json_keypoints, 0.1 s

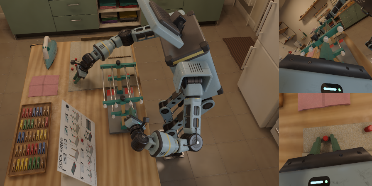R 768 -134 19, 57 9 -82, 16 -99 0, 32. L 407 362 267, 11 -99 -7, -65 -2 -76, 0. Base. Camera 477 1202 1384, -9 -65 -76, -99 11 2
{"right": {"points": [699.3, -145.2, 117.0, 763.7, -108.7, 19.1, 772.1, -159.6, 19.2]}, "left": {"points": [394.1, 481.2, 274.8, 400.5, 361.9, 259.2, 413.4, 362.3, 274.5]}, "base": [0.0, 0.0, 0.000]}

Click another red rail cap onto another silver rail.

{"right": {"points": [699.3, -145.3, 117.0, 766.0, -123.0, 19.2, 769.8, -145.7, 19.2]}, "left": {"points": [394.1, 481.1, 274.7, 400.5, 361.9, 259.1, 413.4, 362.3, 274.4]}, "base": [0.0, 0.2, 0.000]}
